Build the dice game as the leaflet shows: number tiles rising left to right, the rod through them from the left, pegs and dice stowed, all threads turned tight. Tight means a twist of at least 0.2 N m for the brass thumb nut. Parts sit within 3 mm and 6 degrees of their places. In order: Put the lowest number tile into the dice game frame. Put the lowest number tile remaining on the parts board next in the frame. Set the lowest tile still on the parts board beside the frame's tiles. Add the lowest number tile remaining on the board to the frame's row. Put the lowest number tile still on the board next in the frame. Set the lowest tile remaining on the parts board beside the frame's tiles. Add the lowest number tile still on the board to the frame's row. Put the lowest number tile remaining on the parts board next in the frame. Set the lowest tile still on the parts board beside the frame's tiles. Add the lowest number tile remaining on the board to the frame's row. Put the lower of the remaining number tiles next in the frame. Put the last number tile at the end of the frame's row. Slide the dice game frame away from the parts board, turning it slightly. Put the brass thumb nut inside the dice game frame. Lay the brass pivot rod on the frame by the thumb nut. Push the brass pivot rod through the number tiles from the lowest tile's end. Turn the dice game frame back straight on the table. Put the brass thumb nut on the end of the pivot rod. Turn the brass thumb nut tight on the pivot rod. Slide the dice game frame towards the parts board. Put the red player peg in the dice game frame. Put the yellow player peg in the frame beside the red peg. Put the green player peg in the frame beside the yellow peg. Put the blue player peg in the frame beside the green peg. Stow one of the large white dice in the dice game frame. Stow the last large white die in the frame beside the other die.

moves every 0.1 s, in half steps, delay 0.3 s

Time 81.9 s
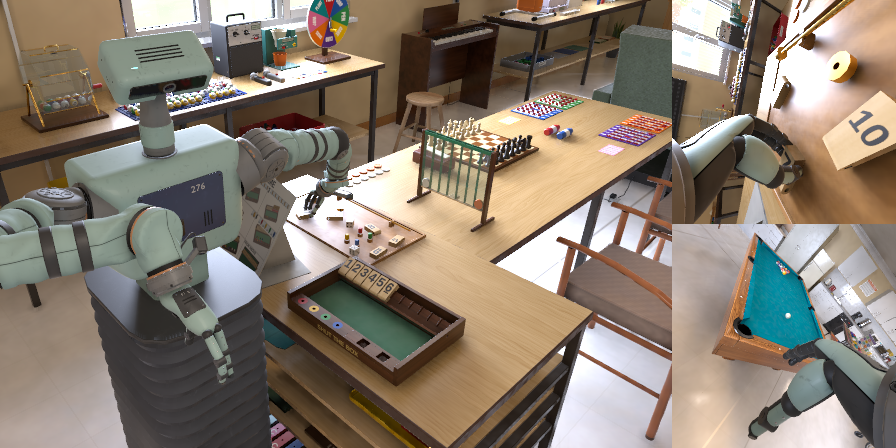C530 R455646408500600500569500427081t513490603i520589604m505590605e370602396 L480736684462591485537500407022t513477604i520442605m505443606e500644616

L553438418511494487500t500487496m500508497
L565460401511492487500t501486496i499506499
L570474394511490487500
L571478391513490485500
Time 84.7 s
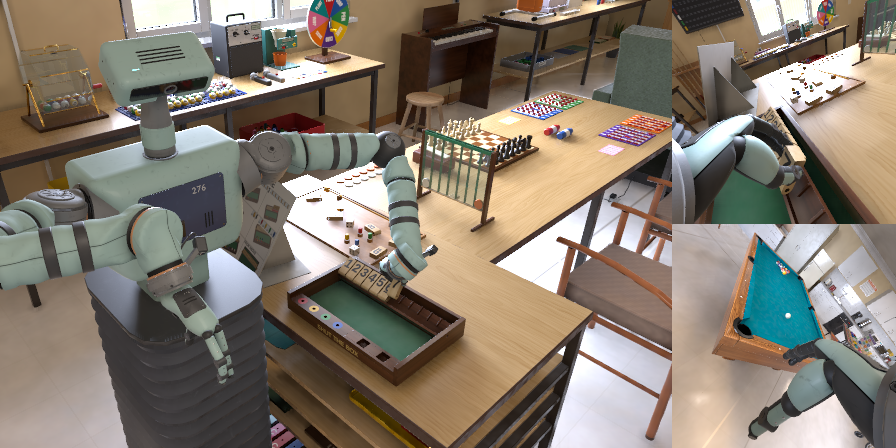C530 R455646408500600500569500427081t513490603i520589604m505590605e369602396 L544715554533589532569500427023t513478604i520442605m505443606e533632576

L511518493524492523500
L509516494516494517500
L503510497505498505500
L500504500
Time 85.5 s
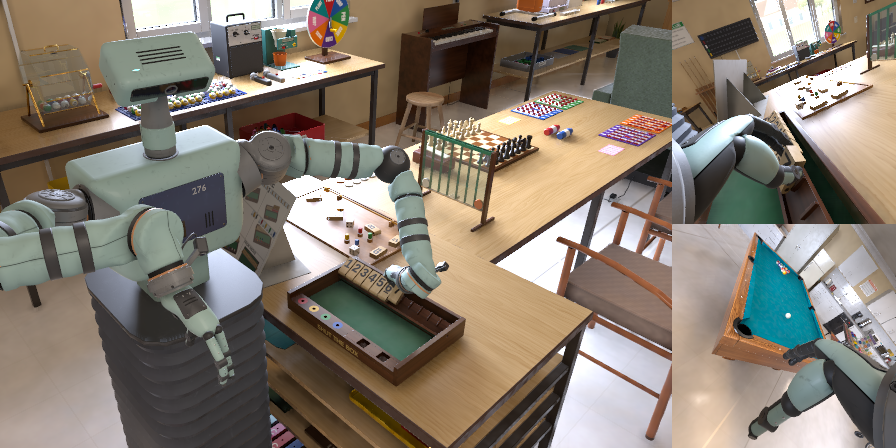C530 R455646408500600500569500427081t513490603i520589604m505590605e369602396 L546719553520588543571518431023t513478605i520442605m506443606e535638567

L492502502490504492500
L494502499
hold
hold
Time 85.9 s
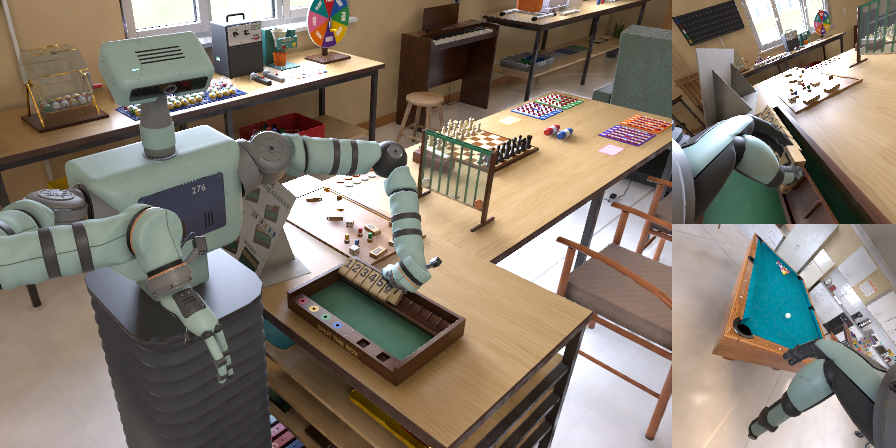C530 R455646408500600500569500427081t513490603i520589604m505590605e369602396 L545720554530589534567506426023t513478605i520442605m506443606e534636572

hold
L498496500500502500500t500493499i499502500m500504499
L498494500t500498500i500501500m500501500
Lt500501500i500499500m500499500
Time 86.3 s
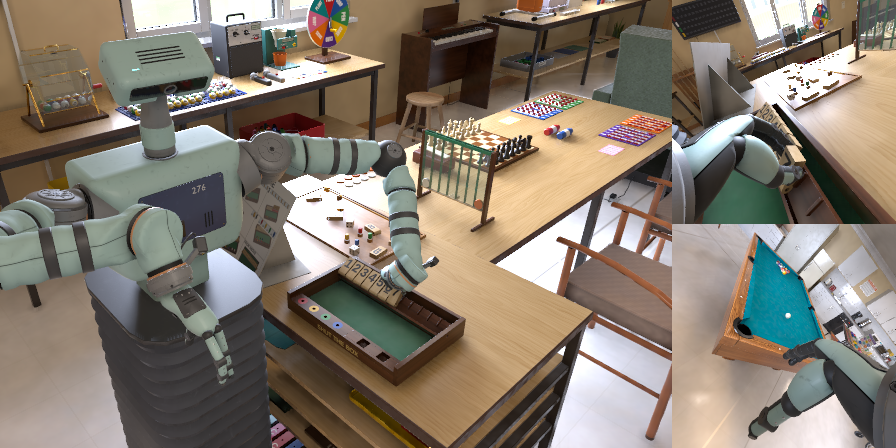C530 R455646408500600500569500427081t513490603i520589604m505590605e369602396 L544721553531589532566504425023t513478605i520442605m506443606e534636573

L498494500t500501500i500499500m500499500
Lt500502500i500498500m500498500
L496492501500498500500t500502500i500497500m500498500
L493478504498494498500t500506500i500494500m500494500
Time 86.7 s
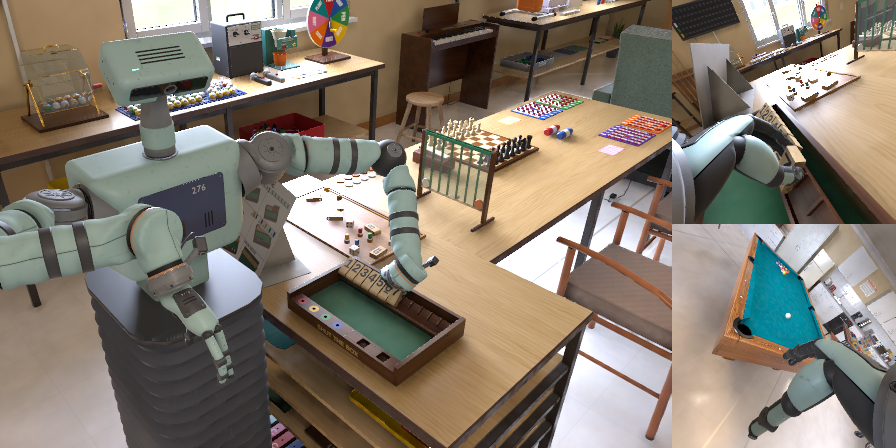C530 R455646408500600500569500427081t513490603i520589604m505590605e369602396 L544720553531589532566504425025t513479605i520442605m506442606e534636573

L491466514495488495500i500496500m500495499
L488468546486462491500i500498500
L487476579476436485500t500501499
L489484593471422482500
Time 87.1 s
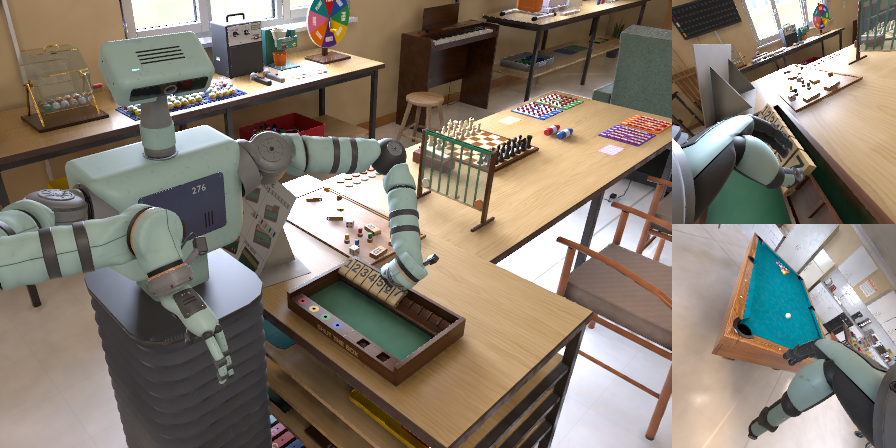C530 R455646408500600500569500427081t513490603i520589604m505590605e369602396 L544718553531589532567503426031t513482605i520438605m506439606e534635574

L490490592469414480500
L493494586469412480500
L494494579471412482500
L493496576471412482500
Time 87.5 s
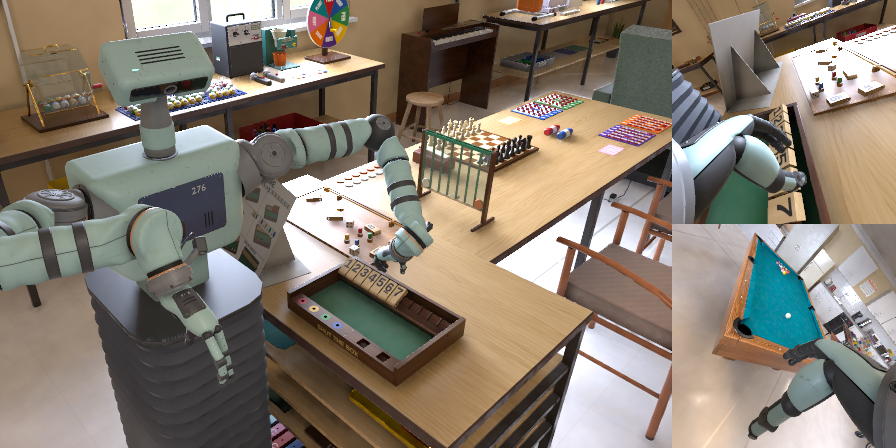C530 R455646408500600500569500427081t513490603i520589604m505590605e369602396 L541713568528591531591486461037t513485604i520436605m506436605e526623591

L492496574473410482500
L494498573476410483500
L494500573476410485500
L492502574478410485500
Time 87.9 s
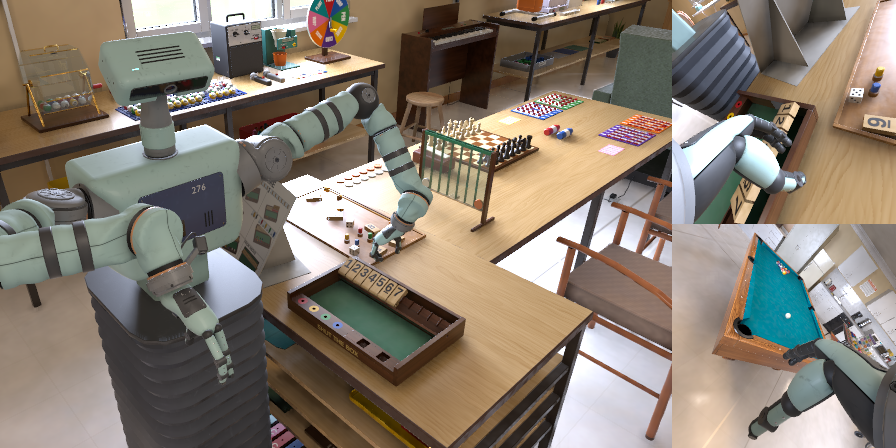C530 R455646408500600500569500427081t513490603i520589604m505590605e369602396 L540713585521594527591471529037t513485604i520436605m506436605e517607599

L492502574480408484500
L494502571482408486500
L492504572484408485500
L491506570485408487500
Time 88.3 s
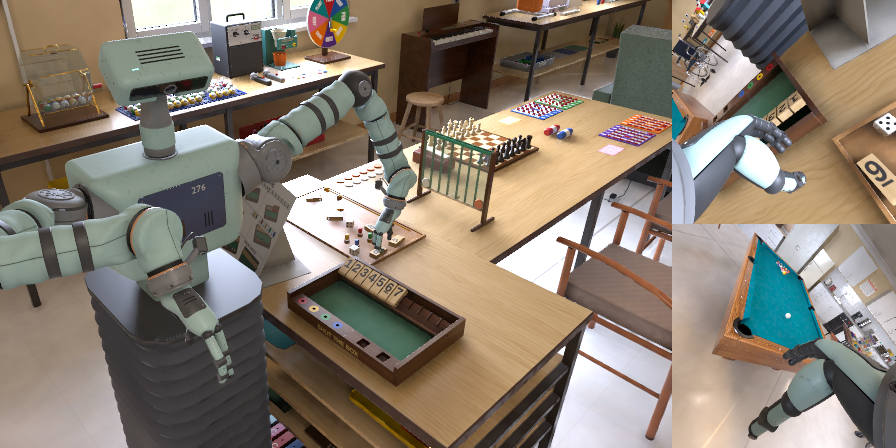C530 R455646408500600500569500427081t513490603i520589604m505590605e369602396 L538714601515596523547473584037t513485604i520436605m506436605e513601600

L491506570487408489500
L490506572489408488500
L488506573489408488500
L488506574491406490500
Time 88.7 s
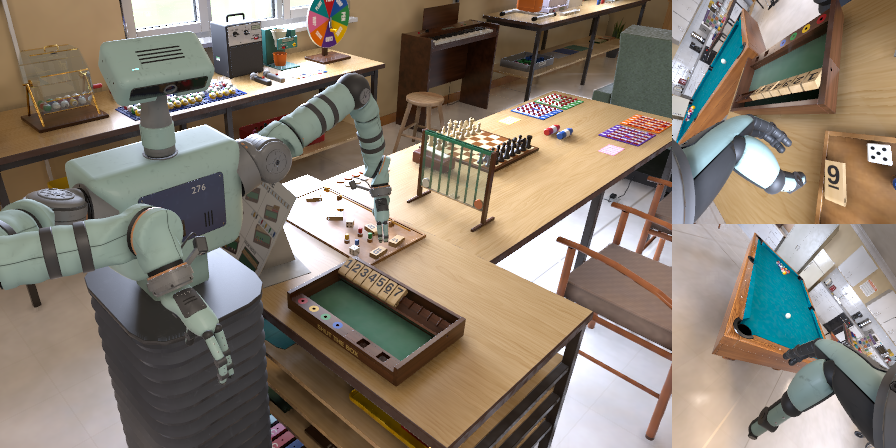C530 R455646408500600500569500427081t513490603i520589604m505590605e369602396 L537715616509598519478484596037t513485604i520436605m506436605e512604603

L488506574492406492500
L489508576494406493500
L488508581497406495500
L489510585497408495500
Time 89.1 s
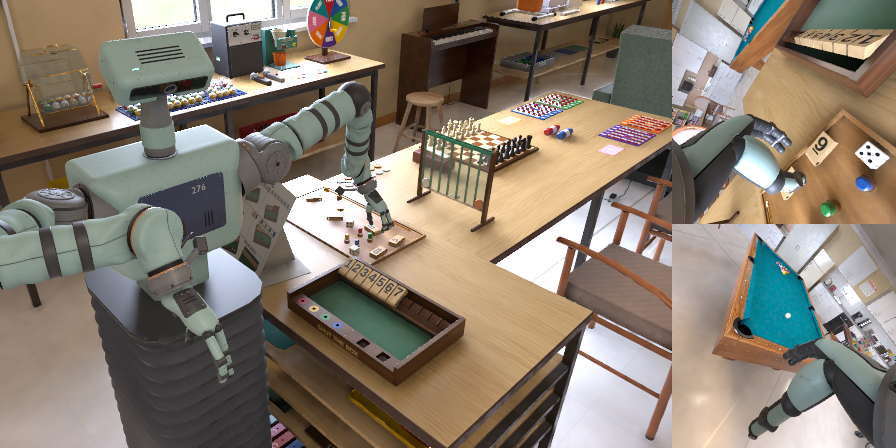C530 R455646408500600500569500427081t513490603i520589604m505590605e369602396 L535717631504599515420494559037t513485604i520436605m506436605e513610604

L487516585499410496500
L490528574502420498500e508540500
L491538558502434500500
L495540530502458500500
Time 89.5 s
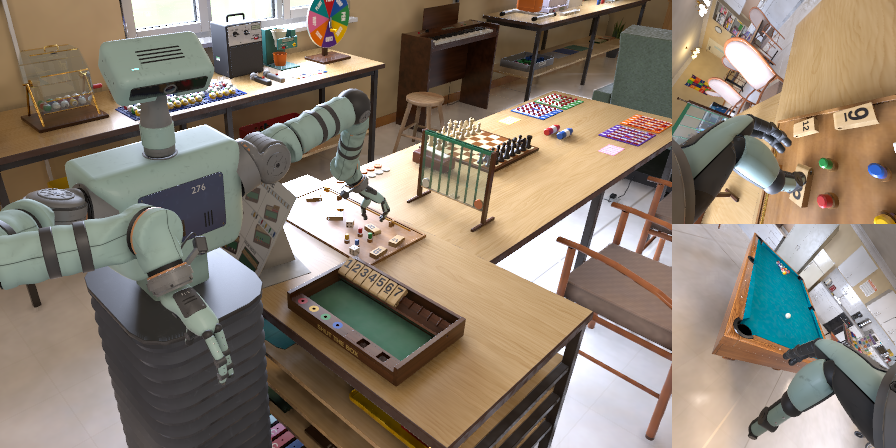C530 R455646408500600500569500427081t513490603i520589604m505590605e369602396 L533720649498599510400499493037t513485604i520436605m506436605e513615606

L496536511502478500500
L498520500
hold
hold
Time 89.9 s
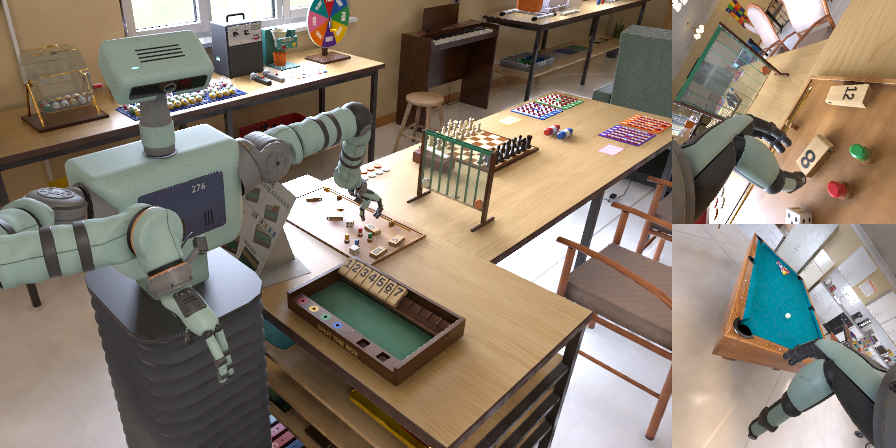C530 R455646408500600500569500427081t513490603i520589604m505590605e370602396 L531728661494600508415499447037t513485604i520436605m506436605e514624606

L498498500
hold
L498506502
L499516504
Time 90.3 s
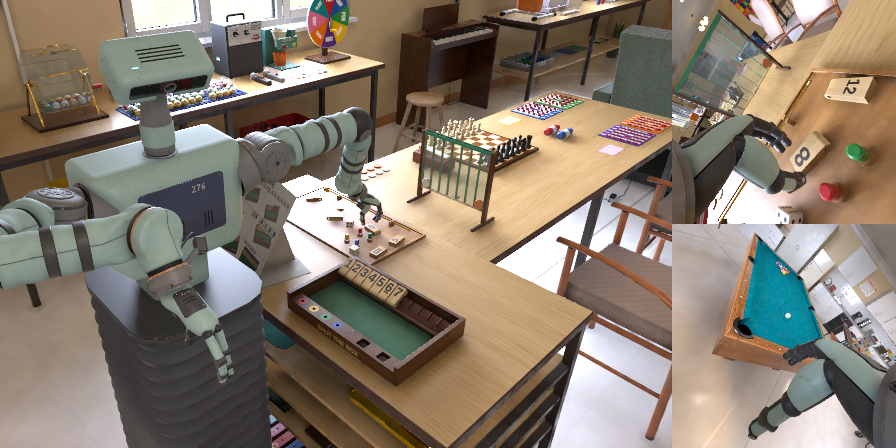C530 R455646408500600500569500427081t513490603i520589604m505590605e369602396 L531731661494599508417500444037t513485604i520436605m506436605e515627606

L498518502
L498518500
hold
L498500498
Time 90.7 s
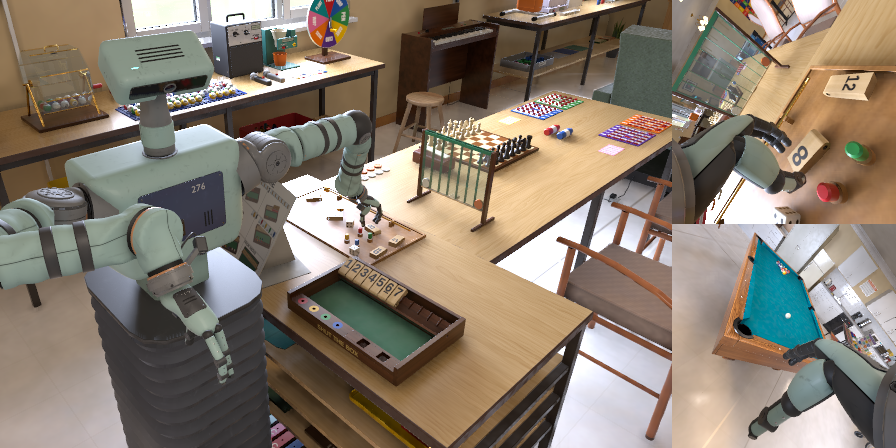C530 R455646408500600500569500427081t513490603i520589604m505590605e370602396 L531733662494599508417500444037t513485604i520436605m506436605e514630606

hold
hold
hold
hold
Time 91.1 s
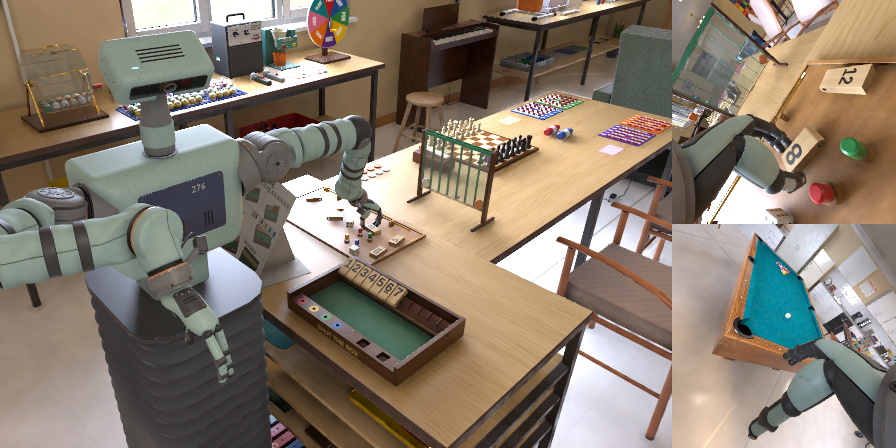C530 R455646408500600500569500427081t513490603i520589604m505590605e369602396 L532736662494599508417500444037t513485604i520436605m506436605e514632606

Lt500495500i500505500m500505500
hold
Li500505500m500505500
Lt500496500i500505500m500505500
Li500504500m500505500
Lt500497500
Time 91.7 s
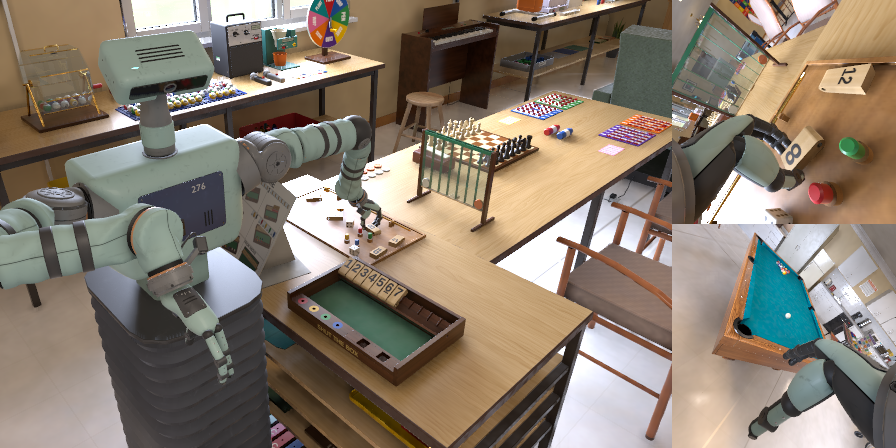C530 R455646408500600500569500427081t513490603i520589604m505590605e370602396 L532736662494599508417500444029t513482604i520440605m506440605e514632606

Lm500501499
Lt501491498i499504499m499502499
Lt501487497i499506498m499505498
hold
L498484500t501487497i499507498m500507498
L498462498
L502440483503508495500m500506498
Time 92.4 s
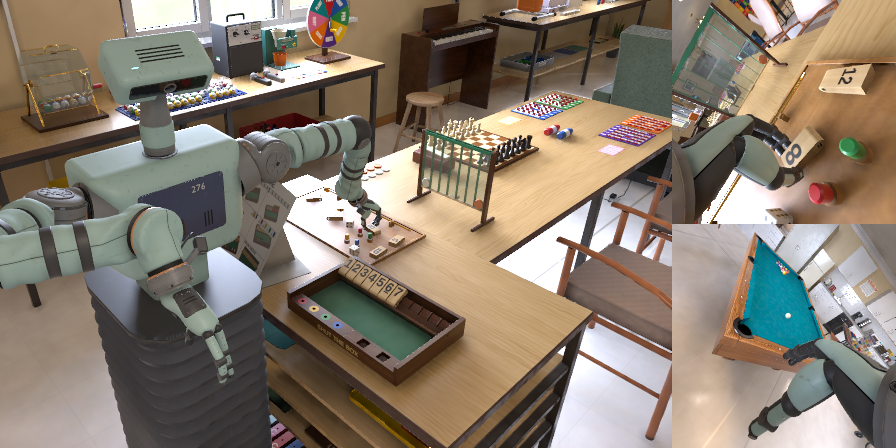C530 R455646408500600500569500427081t513490603i520589604m505590605e370602396 L532736662494599508417500444023t513479604i520444605m505443605e514632606

L512422456506518492500
L526424426510528490500
L536446399513536487500
L541462384517542486500
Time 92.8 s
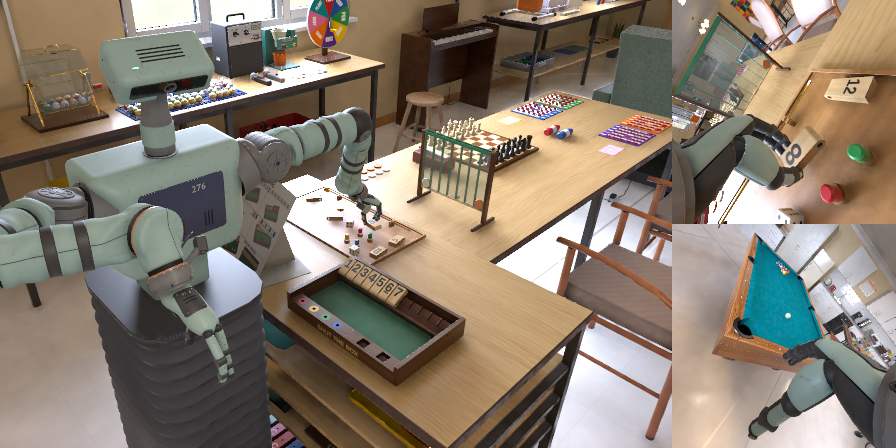C530 R455646408500600500569500427081t513490603i520589604m505590605e369602396 L532729661496599510416502446022t513479604i519444605m505444605e515625606

L544470379521544485500
L544472379524546486500
L544472379526548488500
L540474378530548489500
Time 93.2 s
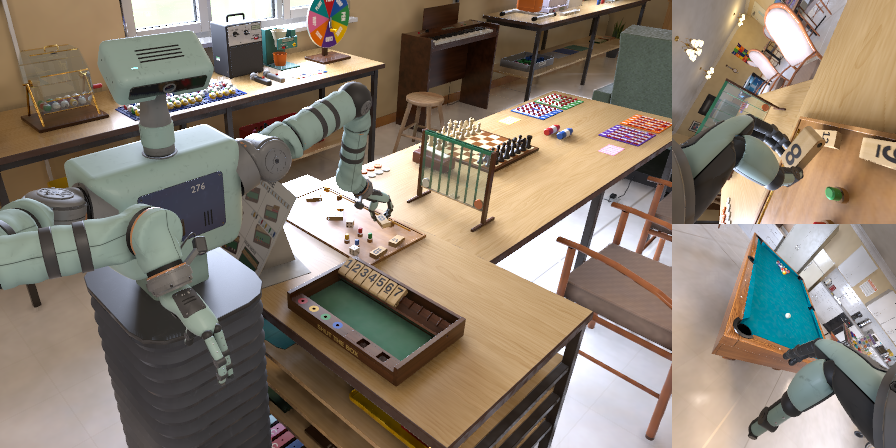C530 R455646408500600500569500427081t513490603i520589604m505590605e370602396 L540716641508598521406514470022t513479604i519444605m505444605e513608604

L533478375533548490500
L520482372535546490500
L507488369537544491500
L494494368538542495500
